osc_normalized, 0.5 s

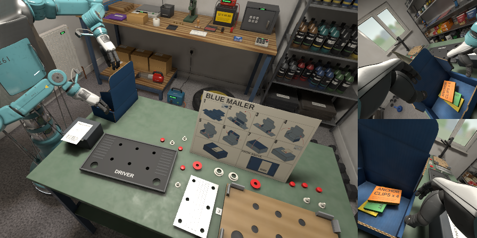R 460 52 905, 6 34 -94, 99 -16 0, 60, tips 15 9 124, 21 84 125, 4 84 125. L 455 205 1056, 14 -11 -98, -90 40 -17, 32, tips 15 -23 124, 21 -71 126, 4 -70 125. Base. Camera 1009 -492 1540, -19 68 -70, 95 32 6

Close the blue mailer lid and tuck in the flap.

[0.001, 0.001, -0.040, -0.001, 0.001, -0.005, -0.25, -0.009, 0.004, 0.004, 0.000, 0.000, 0.000, 0.000, 0.000, 0.000, 0.424, -0.330, 0.325, -0.106, -0.394, -0.047, 0.32, 0.000, 0.000, 0.000, 0.000, 0.000, 0.000, 0.000, 0.000, 0.000, 0.000, -0.002, 0.000]
